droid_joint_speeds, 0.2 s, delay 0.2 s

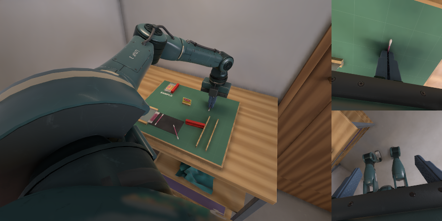R joints 108 36 -84 120 -69 96 -94, 338 -98 261, 0 0 -100, 0 -100 0, 110. L joints 92 51 -116 65 102 -69 42, 539 419 30, 0 0 -100, 50 -86 0, 2. Torso joints 368. Base. Head 58 43. Camera 73 70 501, 39 62 -68, 85 -53 0

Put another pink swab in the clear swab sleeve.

[0.00, 0.00, 0.00, 0.00, 0.00, 0.00, 0.00, 0.00, 0.11, 0.06, 0.02, 0.09, -0.02, -0.11, 0.03, 1.00, 0.000, 0.000, 0.000, 0.00, 0.00, 0.00]
